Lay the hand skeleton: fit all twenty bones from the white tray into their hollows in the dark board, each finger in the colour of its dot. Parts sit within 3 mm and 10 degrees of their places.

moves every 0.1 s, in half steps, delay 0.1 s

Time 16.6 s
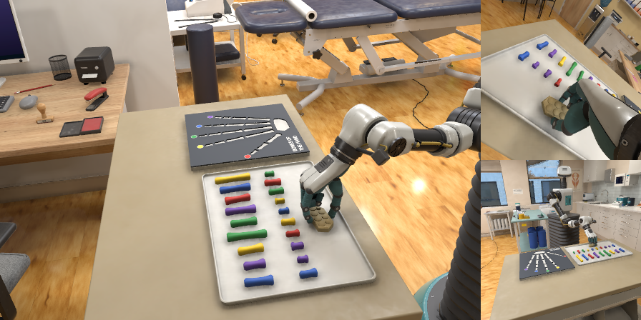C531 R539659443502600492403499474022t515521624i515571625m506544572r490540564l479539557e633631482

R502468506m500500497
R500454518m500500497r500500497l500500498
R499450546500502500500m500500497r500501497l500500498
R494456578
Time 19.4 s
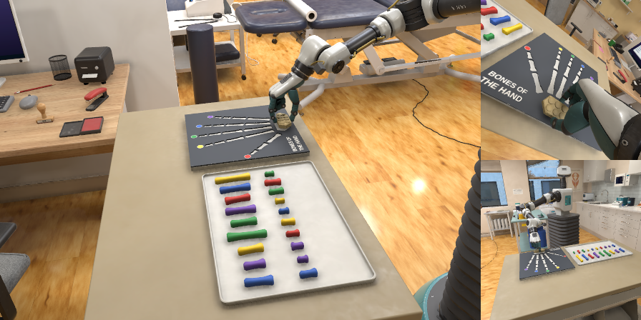C531 R527655558500600491401499486022t516521624i514571625m506545563r490543556l478542551e628586585

R494496502500496500500
R494498500
R498498498
R502502498
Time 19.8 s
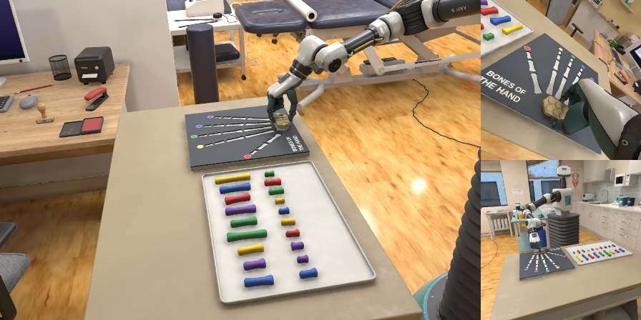C531 R526655558501600491401499484022t516521624i514571625m506545563r490543556l478542551e628589584

R502504498
hold
hold
Rt499512498i502489498
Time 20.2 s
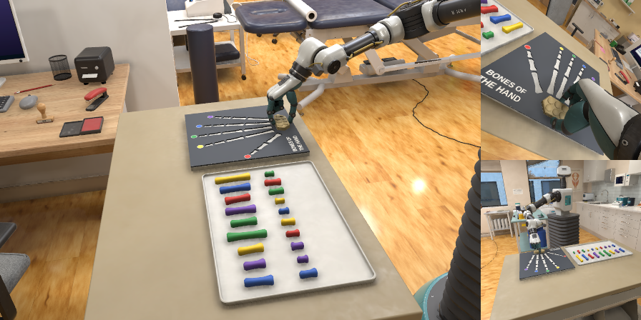C531 R526657558500600491401499484022t516521624i514571625m506545563r490543556l478542551e628592583

hold
hold
Rt501506499i501494499
Rt501500500i499500500
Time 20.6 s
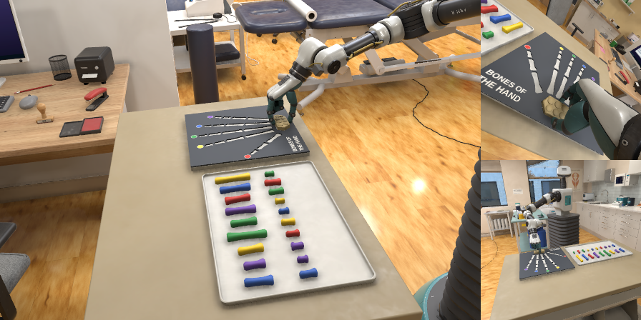C531 R526657558500600491401499484022t515521624i515571625m506545563r490543556l478542551e628592583

Rt501498500i500502500
Rt501496500i500504500
Rt500492500i500508500m500499503r500499502l500499501
Rt499494500m500499507r500500504l500500503
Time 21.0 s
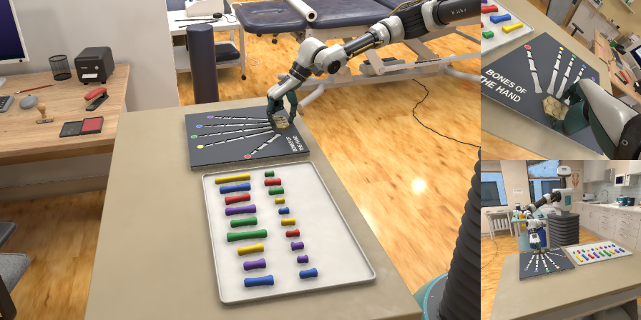C531 R526657558500600491401499484027t516518624i515575625m506545563r490543556l478542551e628592583

Ri500504500m500498507r500499504l500499503
Rm500500506r501497504l501497504
R504490500i501500500m500500504r500498504l501498504
R504478500m500500503r500499505l501499504
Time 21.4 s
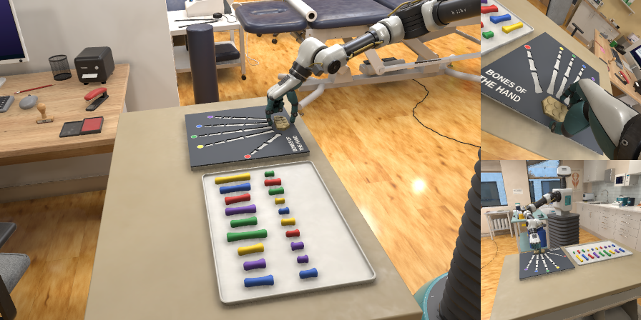C531 R526657558500600491401499484034t515513624i514581625m506543571r490540561l478539556e628592583

R504468490500496500500m500500502
R505462470500494500500
R509466442502488500500r500500501l500500501
R512474414502480500500
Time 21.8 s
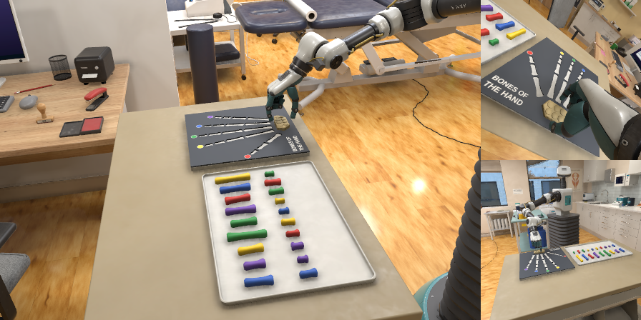C531 R527651555501600491402499482034t515513624i515580625m506543574r490540565l479539559e627586585

R515484386502472502500
R517492368504466502500
R516496360504462502500
R516496354504458502500
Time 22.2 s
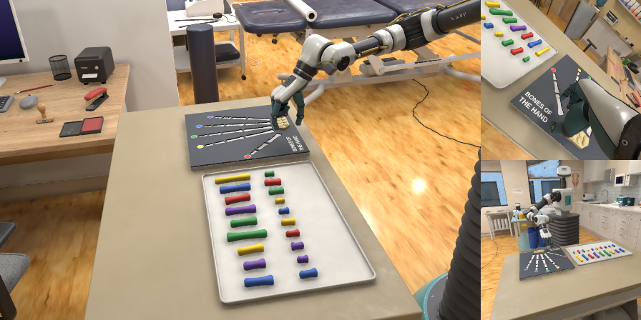C531 R529649533501600494407499464034t515513624i515580625m506543574r490540566l478539559e626600578

R516496356504458502500
R518496353506456502500
R518498355506454502500
R518498353504450504500
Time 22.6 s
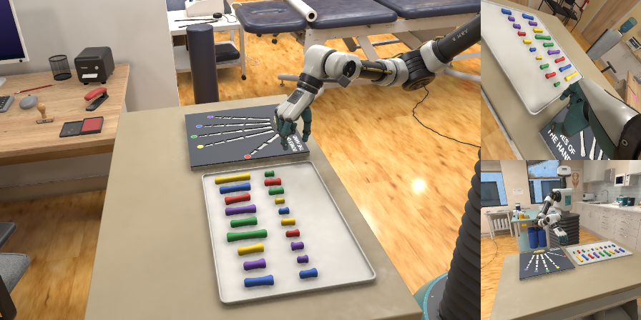C531 R532649506501600497421499439034t515513624i515580625m506543574r490540566l478539559e622621555

R518498355504450504500
R518496357504448504500
R518496355504446504500
R518496355502444506500
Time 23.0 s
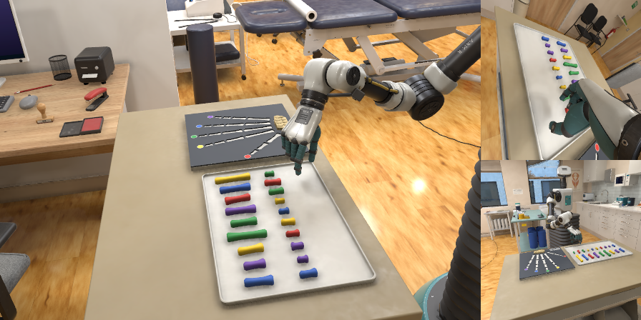C531 R535649478499600500446500416034t515513624i515580625m506543574r490540566l478539559e617629526

R518498357502444506500
R518496355502442508500
R519496363502442508500
R519496371500444508500
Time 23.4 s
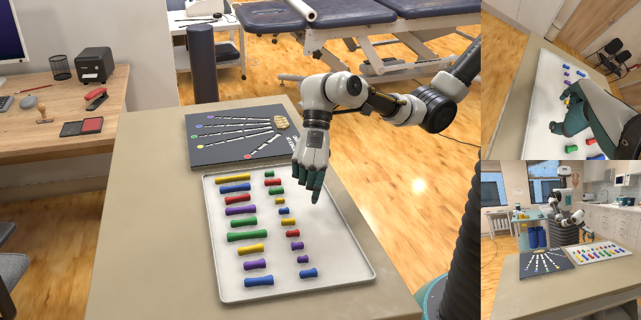C531 R538649451495600501481500402034t515513624i515580625m506543574r490540566l478539559e614625500

R515496394500452506500
R512496418500462504500
R509494444500474504500
R507496474
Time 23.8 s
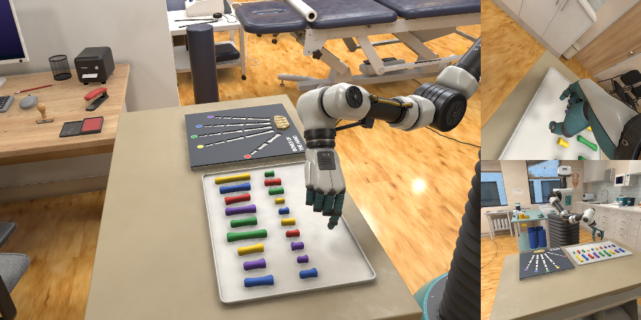C531 R540649431492600500512501401034t515513624i515580625m506543574r490540566l478539559e611615484

R504496492498496502500
hold
hold
hold
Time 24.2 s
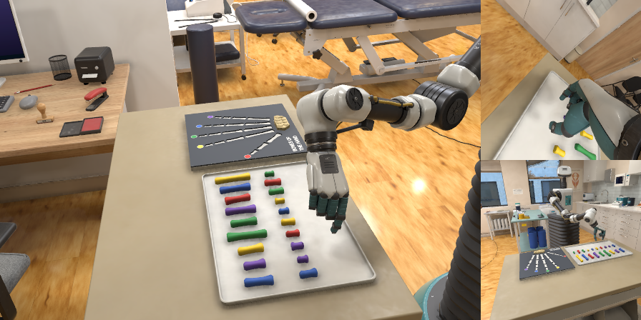C531 R540649429491600499515500401034t515513624i515580625m506543574r490540566l478539559e610613481

hold
B502499500
B508497500
B517494500
B527491501
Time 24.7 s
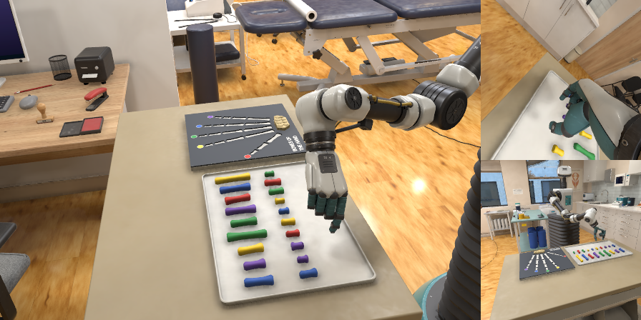C531 R539648429491600498515500401034t515513624i515580625m506543574r490540566l478539559e609613481

R496502498 B534489501
B540487501
B543486501
B544485502
